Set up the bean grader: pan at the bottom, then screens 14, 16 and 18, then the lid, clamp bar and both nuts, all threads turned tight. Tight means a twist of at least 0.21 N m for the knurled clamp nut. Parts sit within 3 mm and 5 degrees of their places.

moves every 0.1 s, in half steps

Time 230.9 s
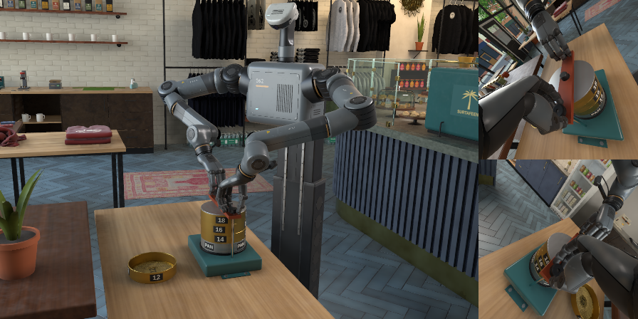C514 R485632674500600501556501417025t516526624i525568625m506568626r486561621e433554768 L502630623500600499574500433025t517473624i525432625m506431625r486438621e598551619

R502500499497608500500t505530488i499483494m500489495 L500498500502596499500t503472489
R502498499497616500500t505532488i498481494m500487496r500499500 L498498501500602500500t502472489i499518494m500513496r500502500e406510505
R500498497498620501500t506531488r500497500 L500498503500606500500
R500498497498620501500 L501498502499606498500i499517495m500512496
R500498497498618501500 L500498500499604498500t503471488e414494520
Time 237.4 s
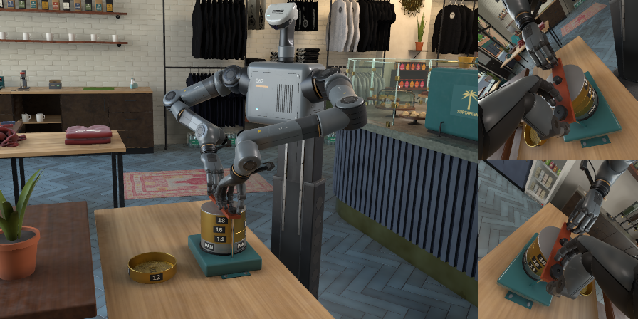C514 R486632674499600501534501406047t517515624i526578624m506578625r485578621e435560772 L502630623501600499560499420046t517485623i526422625m506422624r485422621e594550619

R497498500499412498500t500501500 L500500500500422500500e554476501
R496498501500418500500 L501500502500430500500
R496500501502424499500 L500500500500436503500
R499500498502430499500 L500502503500442503500
R502500499502440499500 L500502506501450502500
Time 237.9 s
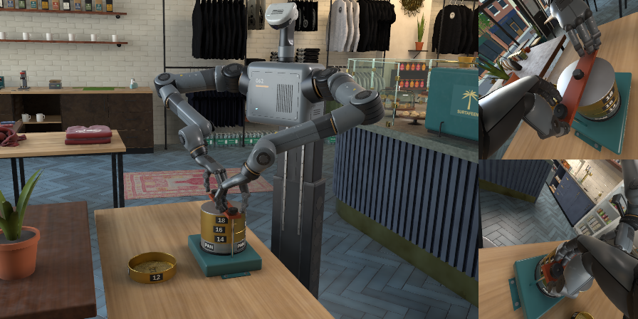C514 R485632674500600500588500452046t517516624i526578624m506578625r485578621e429543754 L502630623501600499596499472046t516485624i526422624m506422624r485422621e606546619

R503500500502464499500 L500500506501472502500
hold
hold
hold
hold
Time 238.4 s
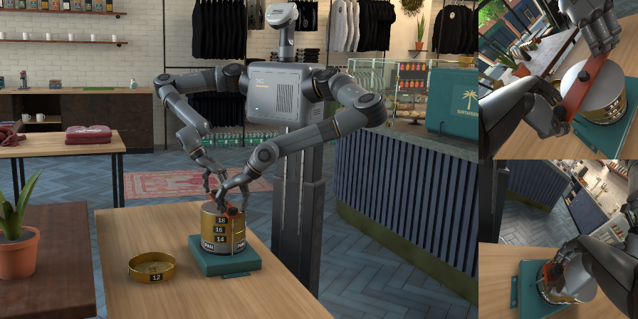C514 R485632674500600500594500467046t517516624i526578624m506578625r485578621e429544751 L501630623500600500599500484046t516485624i526422624m506422624r485422621e608548620

R502498499500506500500t500504500i500497500m500496500r500496500 L502500499500504500500t500494500i500504500m500504500r500504500
R502498499500516500500t500510500i499491500m500490500r501490500 L500500497500514500500t500489500i499509500m500509500r501510500
R500500500498540501500t500512500i499489500m500488500r501488500 L500500497500536500500t500487500i499512500m500512500r501512500
R498502501498562501500t500511500i499489500m500488500r501488500 L502500499499554498500t500488500i499511500m500512500r501512500
R503500503500572500500t500507500i499490500m500495500r501494500e508534564 L500498500499564498500t500498500i500503500m500503500r500504500
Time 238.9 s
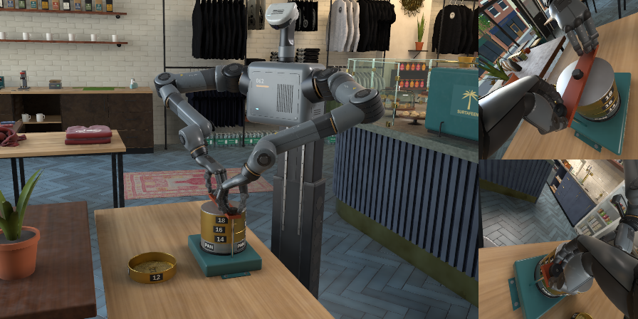C514 R485632673499600500582501442026t516525624i525568625m506567625r486566621e429543756 L502631623500600499592500461026t517474624i526431625m506432625r486434621e603544618

R503500503499576498500t501504499i500497499m500499499r500496500e520566578 L500498503500568500500t501491497i500506498m500501498e466530501
R501502502499580498500t503516495i499492497m500495497 L501500502500572500500t502478492i499512496m500504497
R503502500500592500500t505528489i499485494m500491496 L503500500500582500500t503469488i499516495m500506497
R503500500498606501500t505531488i499483494m500490496 L500498500500594500500t503472489i499515495m500508497
R502498499497614500500t505531488i499482494m500489496r500499500 L498498501500602500500t504471489i499518494m500511497r500503500e409514505
